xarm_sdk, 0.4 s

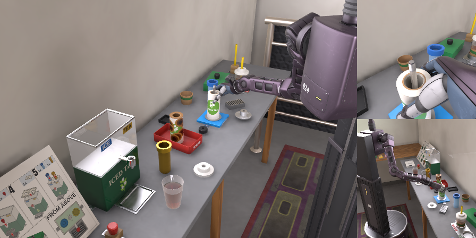R 188 -658 123, 70 -11 -71, -15 -99 1, 75, tips 13 -5 105, 17 83 106, 3 83 106, -11 83 102, -23 82 89. Base. Camera 587 699 845, -14 -85 -51, -98 18 -2
arm.set_servo_cartesian([188.2, -658.2, 122.6, 179.3, -45.1, -8.2])
arm.set_gripper_position(794)
arm.move_thumb(13.1, -4.9, 104.9)
arm.move_index(17.3, 82.8, 105.8)
arm.move_middle(3.2, 83.0, 105.5)
arm.move_ring(-10.8, 83.0, 102.4)
arm.move_little(-23.3, 81.6, 89.1)
base.move(0.0, 0.0, 0.0)

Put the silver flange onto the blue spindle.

arm.set_servo_cartesian([159.6, -653.1, 151.7, 178.8, -45.0, -8.3])
arm.set_gripper_position(789)
arm.move_thumb(13.2, -4.6, 105.0)
arm.move_index(17.2, 83.1, 105.8)
arm.move_middle(3.3, 83.7, 105.4)
arm.move_ring(-10.7, 82.9, 102.5)
arm.move_little(-23.3, 83.6, 88.1)
base.move(0.1, 0.1, 0.0)
